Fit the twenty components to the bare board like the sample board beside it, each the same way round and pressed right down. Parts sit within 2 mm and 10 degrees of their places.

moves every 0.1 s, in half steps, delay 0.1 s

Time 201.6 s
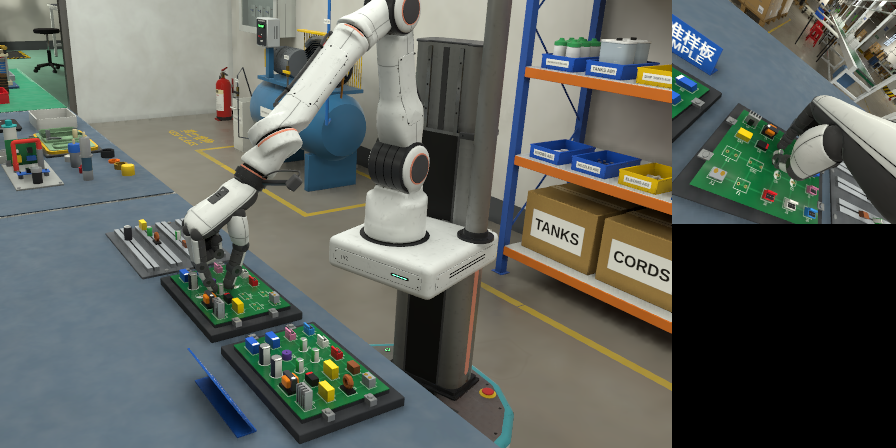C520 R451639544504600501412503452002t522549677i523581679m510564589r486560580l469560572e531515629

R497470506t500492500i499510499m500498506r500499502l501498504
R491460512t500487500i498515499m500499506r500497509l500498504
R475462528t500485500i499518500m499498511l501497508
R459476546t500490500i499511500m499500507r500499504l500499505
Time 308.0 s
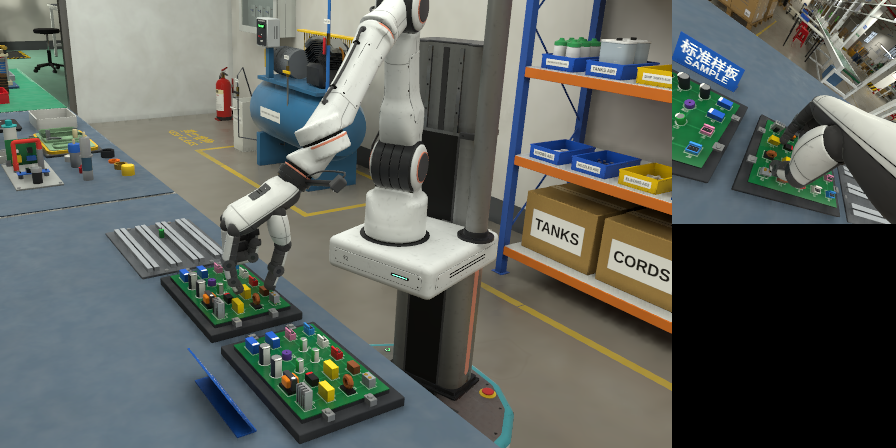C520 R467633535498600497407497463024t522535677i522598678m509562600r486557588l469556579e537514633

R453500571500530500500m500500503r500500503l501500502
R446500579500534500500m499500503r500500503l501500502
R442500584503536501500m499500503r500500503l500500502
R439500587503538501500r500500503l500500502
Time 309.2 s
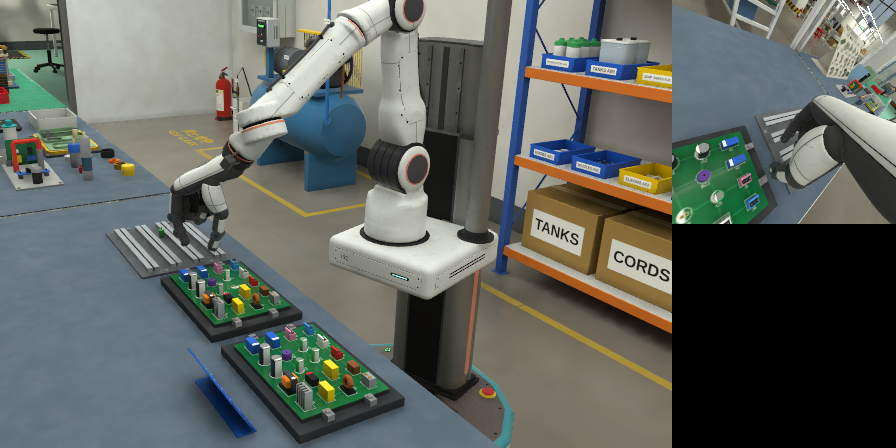C520 R430633587499600500408499540025t521534677i522600678m509561605r486557594l470555585e532515633

R440498585504538502500
R442498584503538501500
R439500587503538501500
R438500586503538501500
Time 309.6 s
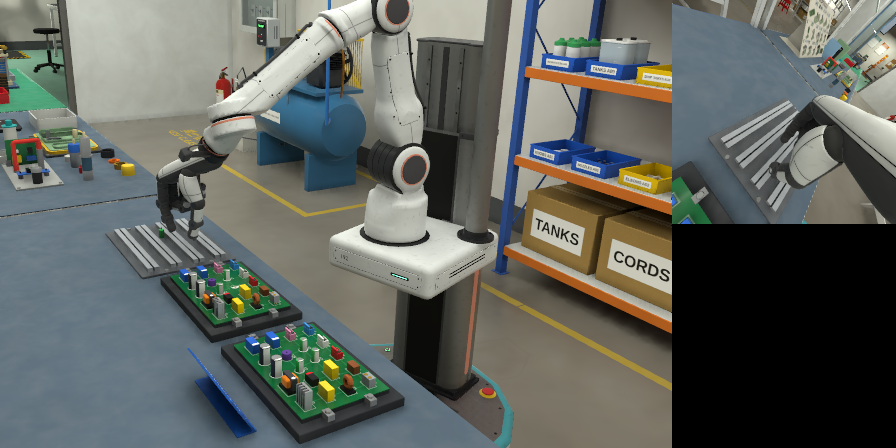C520 R417633605499600500423499564025t521534677i522600678m509561605r486557594l470555585e523516631

R443504578502536503500
R449508573502532503500
R461512557503524501500
R473514538503518501500
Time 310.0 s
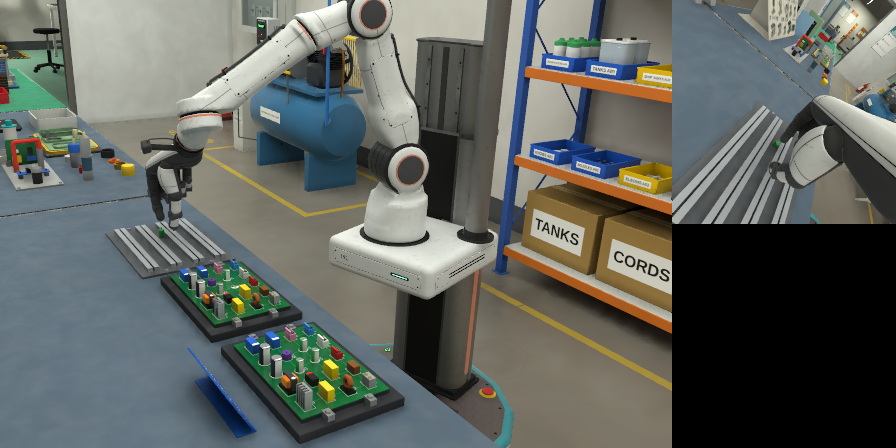C520 R406634622499600501441499581025t521534677i522600678m509561605r486557594l470555585e513519630

R486514520
R495510507501504502500
R501506502
hold
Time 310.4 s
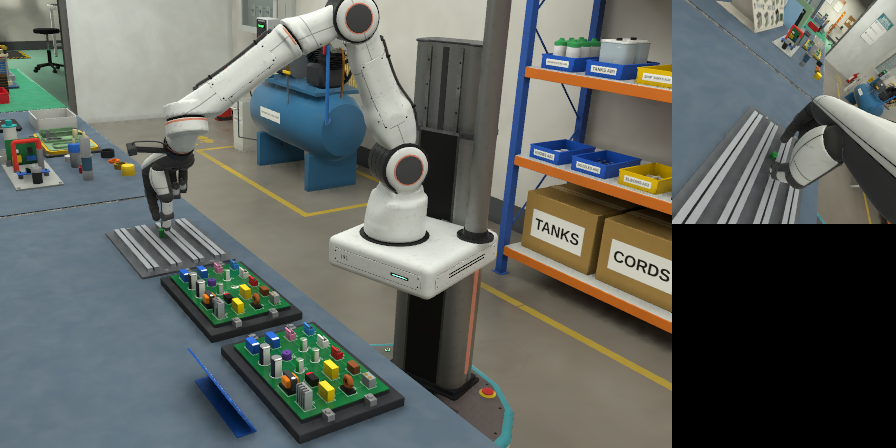C520 R403637626499600501447499585025t521534677i522600678m509561605r486557594l470555585e510520629

hold
R500498500
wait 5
R503498501
hold
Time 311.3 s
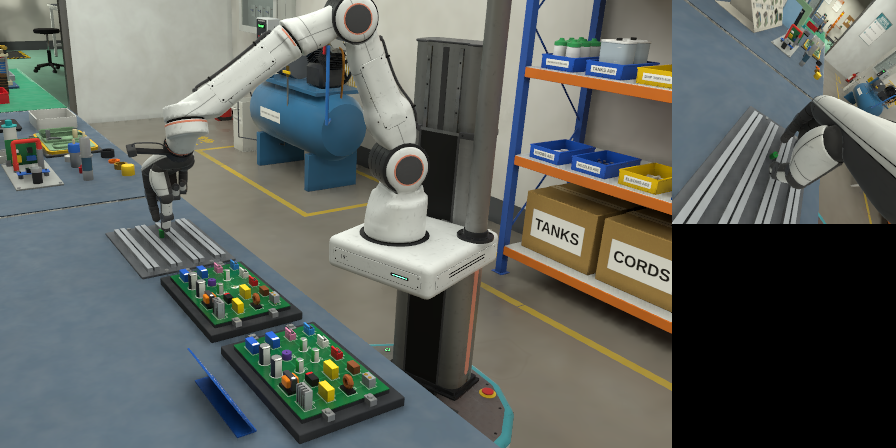C520 R403637626499600501447498585025t521534677i522600678m509561605r486557594l470555585e509520629

hold
R502500499
hold
Rt500503500i499498500
R500504500t500509500i499492500
R500512500502500499500t500512500i500489500
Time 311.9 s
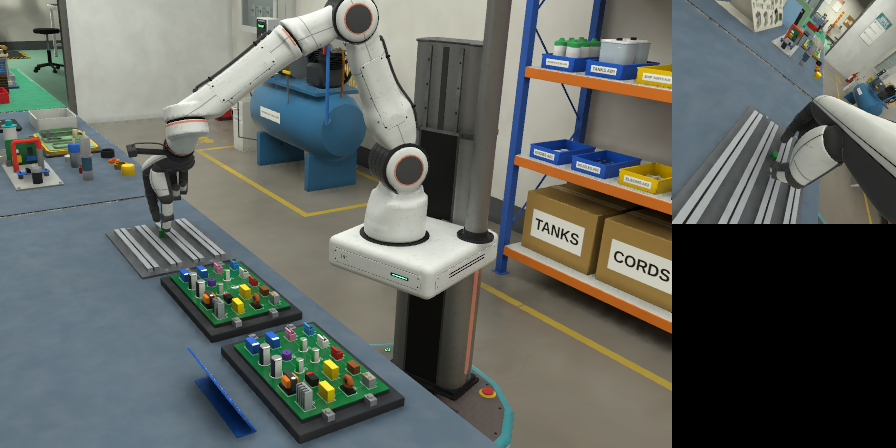C520 R403638626499600501447498585021t521537677i521598678m509561605r486557594l470555585e509521629

R501516502t500511500i501488500
R501514502t500502499i500497499r500500499l500500499
R501514502t501506498i501493498m500500497r500501497l500501497
R500512500t500499500i500499500m500501500r499500500l501500500
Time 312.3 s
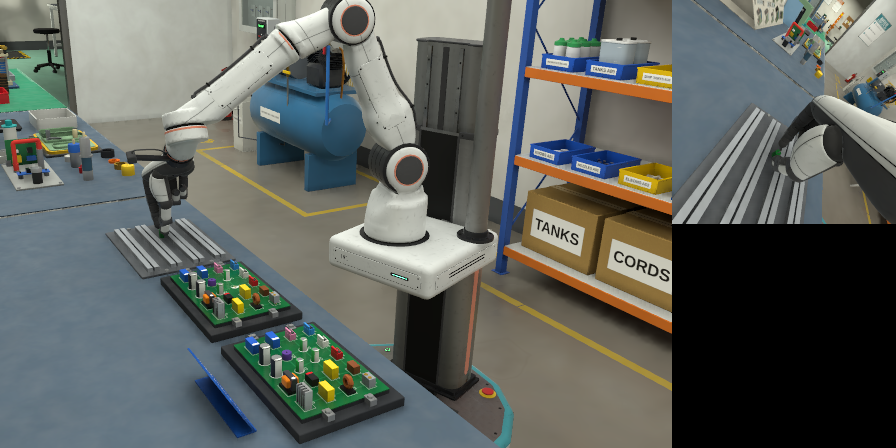C520 R403641626499600502447498585007t522546676i522587677m509562605r486557593l470555584e507521628

R500510500t500503500i500496500m500500499r500500499l501500500
R500506500t500506499i501494499m500500496r500501497l501500497
R503504501t501510497i502490497r500500496
Rt500498501i500502501m499500502r500500502l500500502
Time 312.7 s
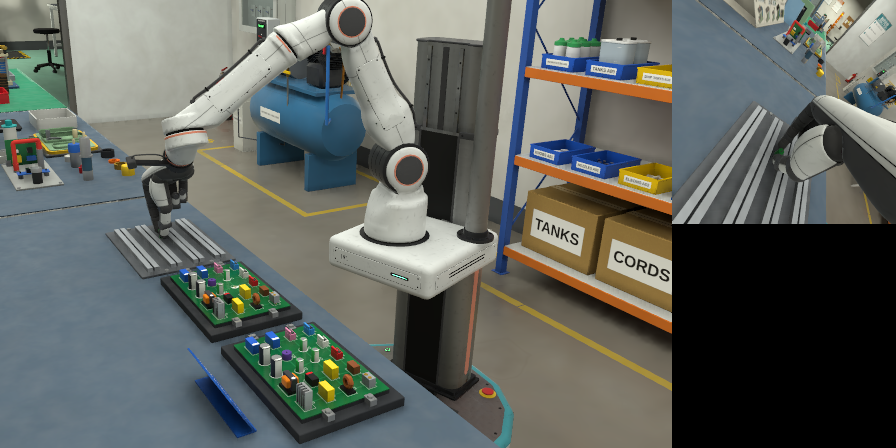C520 R403643626499600502447498585000t522551675i523581677m509562601r486558590l470556581e506522628

Rt500501500i499500500m500500503r500500502l500500502
Rt500504499i500496499m500500498r500501498l500501499
Rr500500496l501501496
Rt500501500i500499500m500500495r500500496
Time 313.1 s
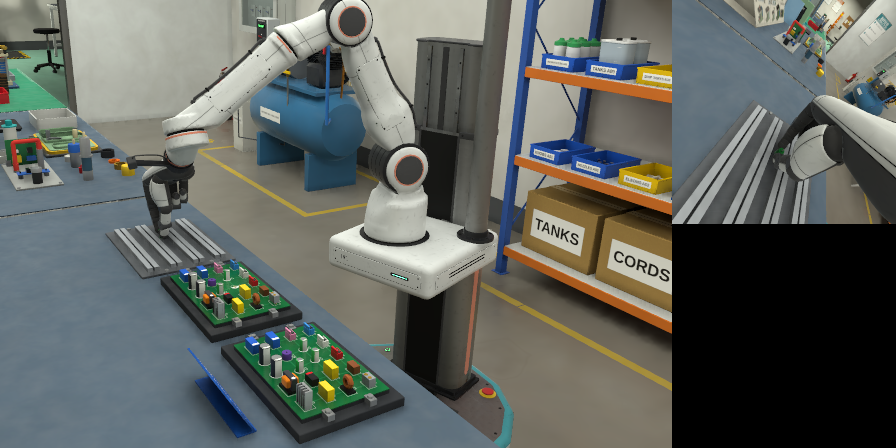C520 R403644626499600502447498585000t522551675i523581677m509562600r486558589l470557581e506522628

R500498500m500500496r500500496l501501497
Rt500502500i500499500m500500496r500501496l500501497
Rm500500496l500501497
Rt500503499i500498499m500500497r499501497
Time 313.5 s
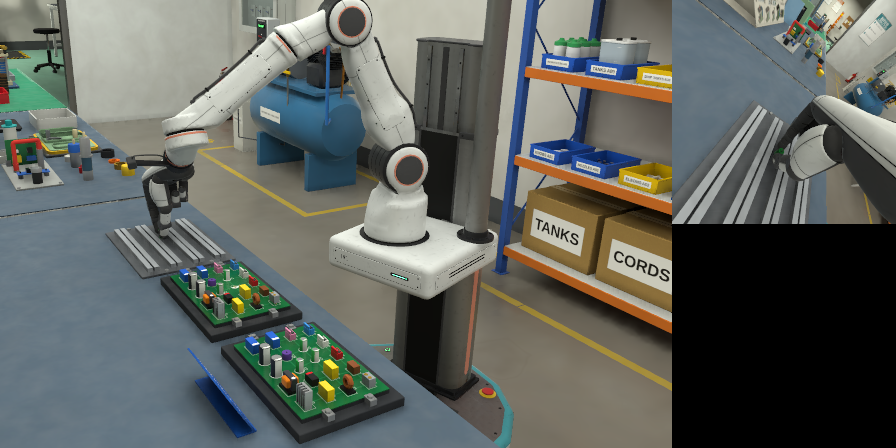C520 R403643626499600502447498585000t522551676i523582677m509563596r486558585l470558577e506522628

Rt500503499i500497499r499502498
Rt500504499m500500498l500500499
Rr500501498
Rm500500498l500500499
R503496501t500504499i500497499r500501498l501501499
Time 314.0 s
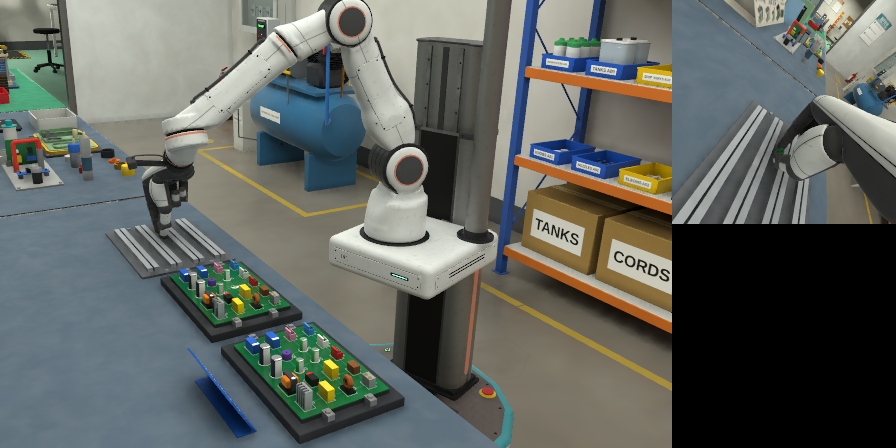C520 R403643626499600502447498585000t522551676i523581677m509563593r486560583l469558575e506522628

R503492501m500501498l501501499
R500488500i501496499l501501499
R500484500t500505499m500500498r500501498l500500499
R501482502m500500498l500500499
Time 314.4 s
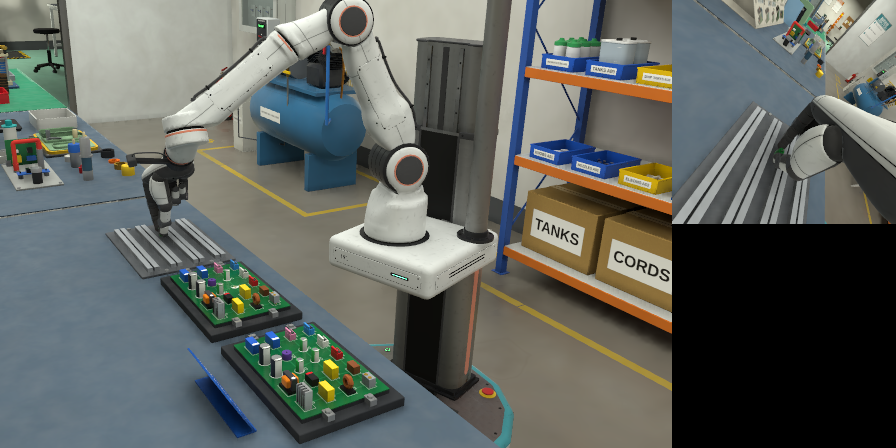C520 R402641626499600502447498585000t522551676i523581677m509564591r486561581l469559574e507521628

R503482501i500495499l500500499
R502486499
R502492499t501506498i501494498m500500499
R501496502t501507498i501493498l500500499
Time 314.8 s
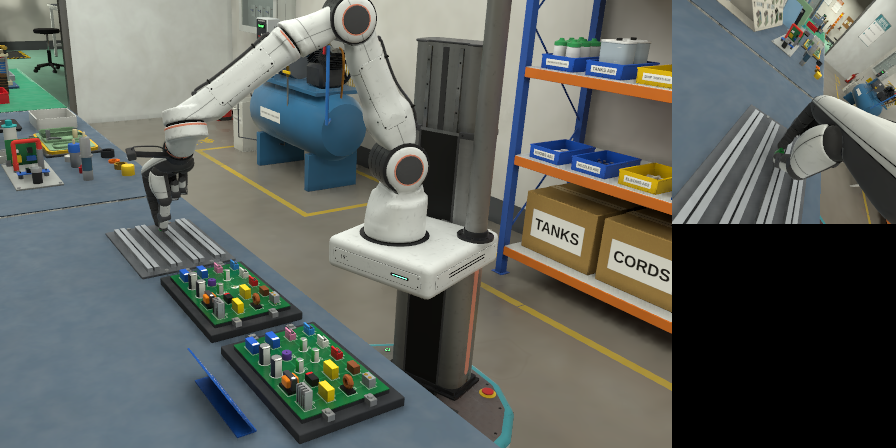C520 R403639626499600502447498585000t522552676i523581678m509564590r486561580l469559573e509521629

Rr499500499
hold
hold
R500498500500494500500t501508498i501493498
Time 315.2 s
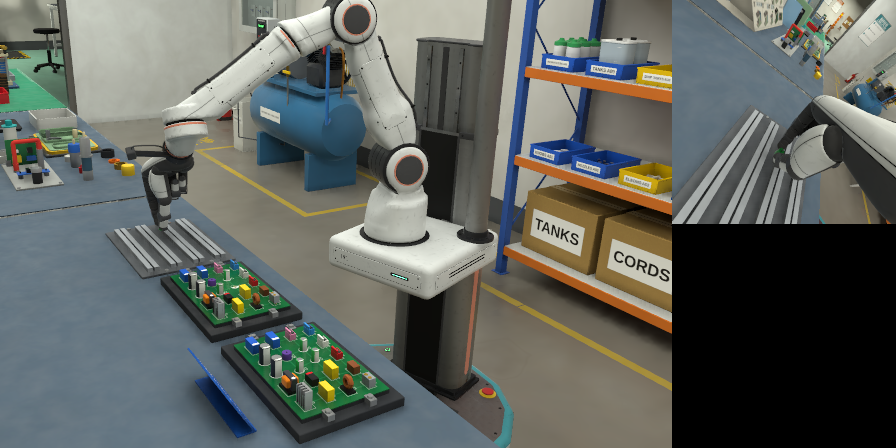C520 R402638626499600502447498585000t522552676i523581678m509564589r485561579l468559572e509521629

R494498501500488500500
R480498502498472501500i501492498
R466498505498454501500t501508498i501491497
R454498508500438500500t501509498
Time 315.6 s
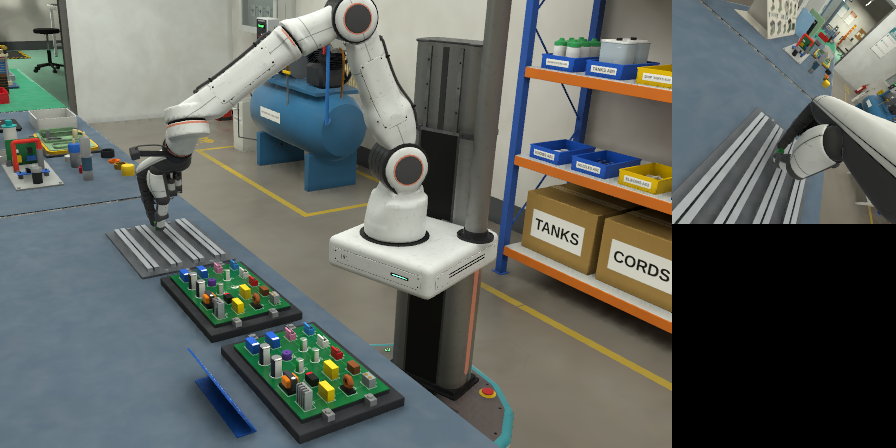C520 R398639626499600501431499572000t522552676i523581678m509564589r485561579l468559572e510520631

R448498506499428498500t501510497i501490497
R455498505497436499500
R466496505497454502500
R473496506498464504500
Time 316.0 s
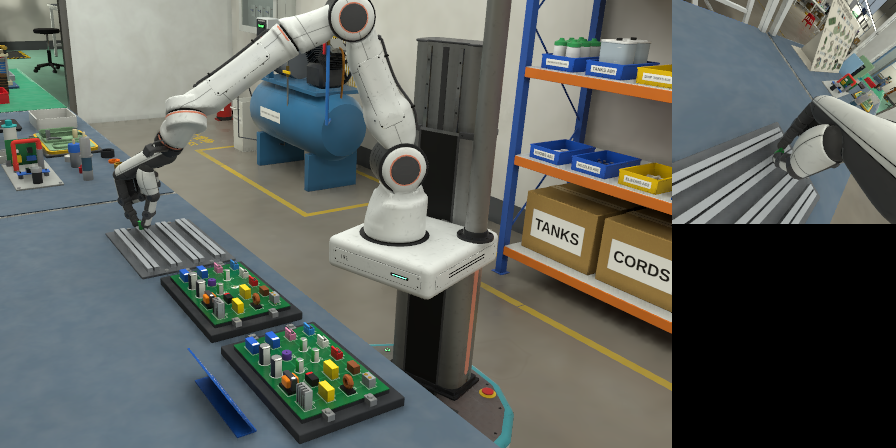C520 R389639627502600501406501535000t522553676i523581678m509564589r485561579l468559572e508520635

R475496505498466501500
R475498505498466501500
R475498505498468501500
R477496504498470501500
